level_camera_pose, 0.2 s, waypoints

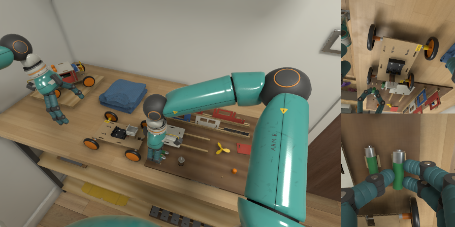R -30 565 356, 0 100 0, -31 0 -95, 8, tips 0 -13 144, 12 14 146, -12 12 146. L -350 457 482, 34 94 -4, 11 0 99, 120, tips 0 69 145, 12 -68 147, -12 -67 147. Base. Camera 621, 2 71 71, 100 -3 0
R493641339500600500469500405008t500500500i500500500m500500500 L412614370534594496511500599120t500500500i500500500m500500500 B500500500

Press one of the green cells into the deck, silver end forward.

R492629340500600500475500403000t500507497i500494498m500492496
